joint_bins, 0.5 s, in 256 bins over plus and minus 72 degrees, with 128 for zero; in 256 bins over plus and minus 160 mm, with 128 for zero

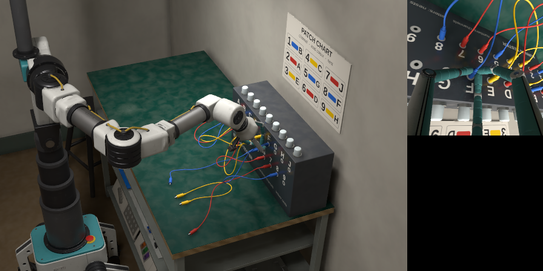R joints 88 72 -89 100 87 -48 -60, 706 -405 200, 57 28 -77, -6 95 30, 6, tips 0 -11 198, 8 5 199, 0 7 197. Torso joints 366. Base. Camera -80 -1931 1489, 28 76 -59, 94 -35 0

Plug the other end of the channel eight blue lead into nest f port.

128 128 128 128 128 128 128 25 128 116 130 141 135 131 116 136 131 128 128 128 128
